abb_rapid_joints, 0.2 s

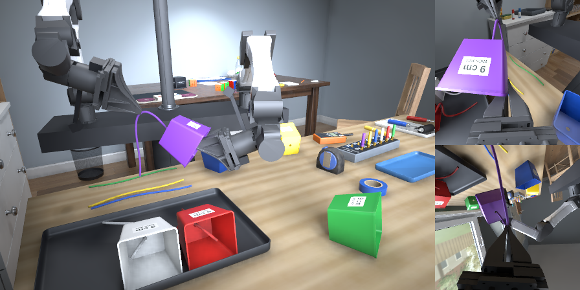R joints 3 19 103 32 23 -42, 443 -135 213, 12 93 -36, -92 24 32, 1. L joints 17 65 64 53 20 87, 471 -7 125, -28 -90 -34, -95 30 -1, 1. Camera 1145 -143 364, -90 26 -34, 29 96 -3
T_ROB_R: MoveAbsJ [3.1,19.5,102.7,32.0,23.3,-42.4], vmax, fine, tool0;
T_ROB_R: g_MoveTo 1.4;
T_ROB_L: MoveAbsJ [16.8,64.7,64.2,53.1,20.1,87.5], vmax, fine, tool0;
T_ROB_L: g_MoveTo 0.9;

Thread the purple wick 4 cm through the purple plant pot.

T_ROB_R: g_MoveTo 0.0;
T_ROB_L: g_MoveTo 0.0;
